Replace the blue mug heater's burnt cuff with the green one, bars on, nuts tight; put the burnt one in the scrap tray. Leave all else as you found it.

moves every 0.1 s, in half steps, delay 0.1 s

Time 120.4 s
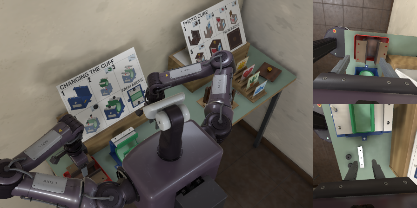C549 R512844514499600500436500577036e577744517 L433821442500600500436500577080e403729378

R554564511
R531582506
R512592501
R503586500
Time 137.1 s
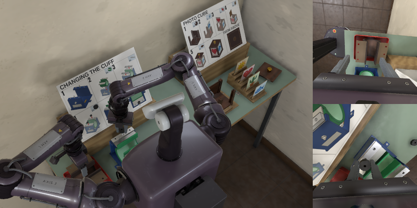C549 R471845505500600500599500488028e538745514 L433821441500600500436500577080e403729378

R506500502
hold
hold
hold
R501504498
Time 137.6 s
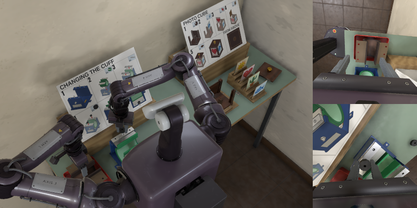C549 R471845505500600500599500488028e539745514 L433821441500600500436500577080e403729378

R501510498
R503514500
R503518500
R504516498
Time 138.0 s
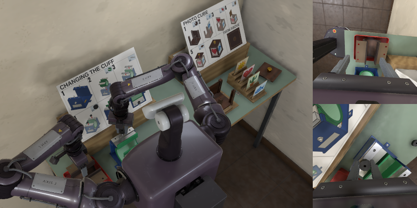C549 R471848505500600500599500488028e538746514 L433821441500600500436500577080e403729378

R502518497500498500500
R504520498
hold
hold
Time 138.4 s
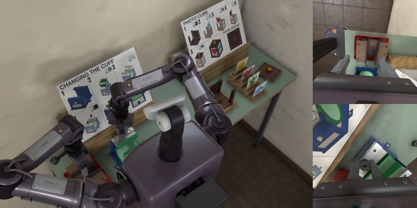C549 R471848505499600501599501489028e538747514 L433821441500600500436500577080e403729378

R503512500
R504488501
R503482500
R503478500
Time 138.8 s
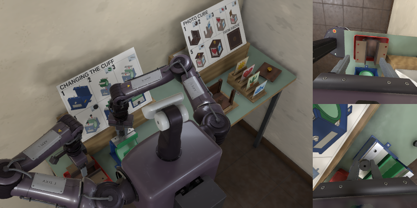C549 R471850505500600500599500489028e537748514 L433821442500600500436500577080e403729378

R503476500
hold
hold
hold
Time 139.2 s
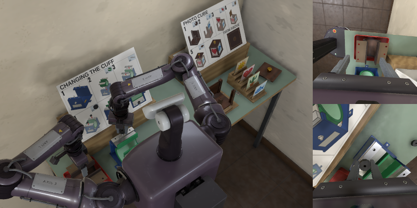C549 R471847505500600500599500489028e538746514 L433821441500600500436500577080e403729378

hold
hold
hold
R502498497
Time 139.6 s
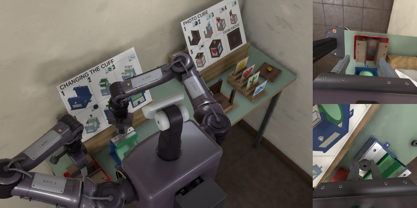C549 R471847505500600500599500489028e538746514 L433821442500600500436500577080e403729378

hold
hold
hold
R503506500
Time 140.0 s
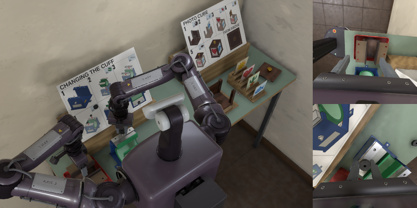C549 R471847505500600500599500489028e538746514 L433821441500600500436500577080e403729378

R504512498
R502514497
R501512498
hold
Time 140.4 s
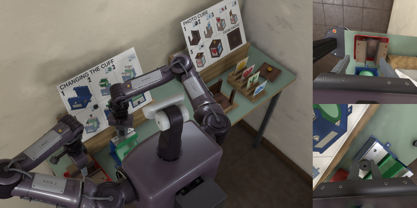C549 R471850505500600500599500489028e537747514 L433821441500600500436500577080e403729378

hold
R503502500500544500500
R503502500500588500500
R503502500499602502500
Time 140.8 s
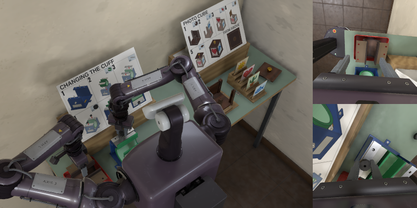C549 R471850505500600500594500467028e537749514 L433821441500600500436500577080e403729378

R503504500499602502500
R503504500500604500500e497512500
R503504500500604500500
R503504500500604500500e496500499
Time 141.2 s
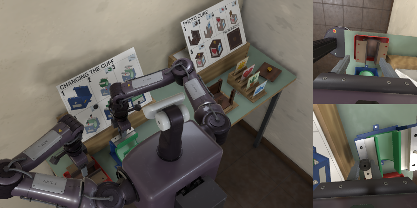C549 R471850505500600500544500410028e539753515 L433821441500600500436500577080e403729378

R503504500500604500500
R503504500500604500500e496500499
R503504500500602500500
R503504500500602500500e498504499
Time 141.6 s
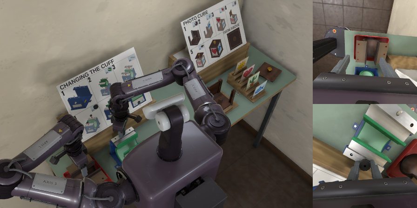C549 R471850505500600500467500406028e539753515 L433821441500600500436500577080e403729378

R504504498500604500500e496500499
R504504498500604500500e498502499
R504504498500604500500e498504499
R504504498500604500500e496502499
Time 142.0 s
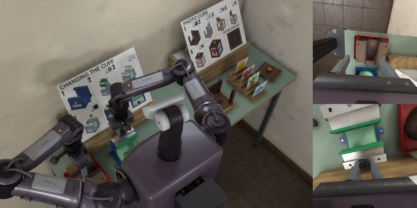C549 R471850505500600500410500457028e539753515 L433821441500600500436500577080e403729378

R503504500500604500500e496504499
R503504500500604500500e498510499
R503504500500602500500e498506499
R503504500500604500500e496502499
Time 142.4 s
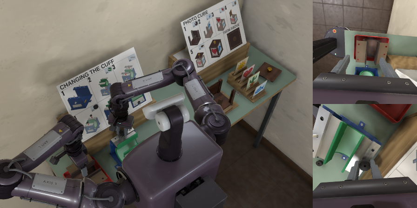C549 R471850505500600500406500533028e539754515 L433821441500600500436500577080e403729378

R503504500500604500500e496500499
R503504500500604500500e497500498
R503504500500602500500e496502499
R503504500500602500500
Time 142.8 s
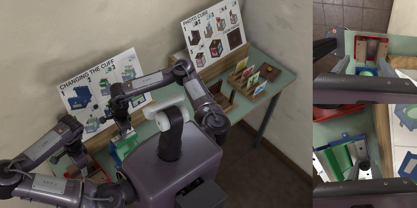C549 R471850505500600500457500590028e539753515 L433821441500600500436500577080e403729378

R503504500500604500500e498506499
R503504500500604500500e496500499 Le501498506
R503504500500604500500e497496498
R503504500500604500500
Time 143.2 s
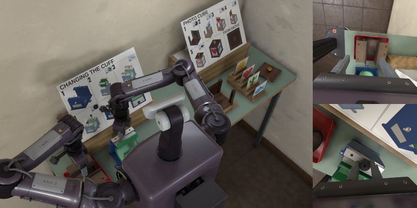C549 R471850505500600500533500595028e539754515 L433821441500600500436500577080e403729378

R503504500500596500510e500516500
R503504500500560500508
R503504500500522500500
hold
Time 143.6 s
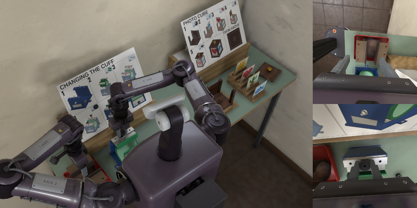C549 R471851505500600500578500563035e539755515 L433821441500600500436500577080e403729378

hold
hold
hold
hold
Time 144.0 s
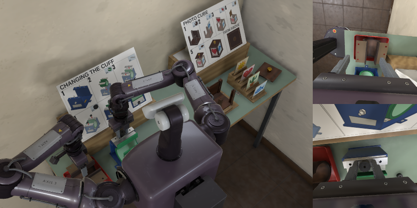C549 R471851505500600500578500562036e539756515 L433821441500600500436500577080e403729378

hold
R503498500500456500500
R503498500500410500500
R501498498500396500500e488474499
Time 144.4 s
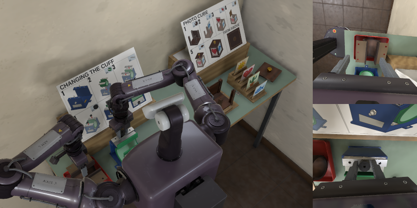C549 R471851505500600500561500579036e539755515 L433821442500600500436500577080e403729378

R502498497500396500500
R501498498500396500500
R503500500500396500500e489470494
R503498500500394500500
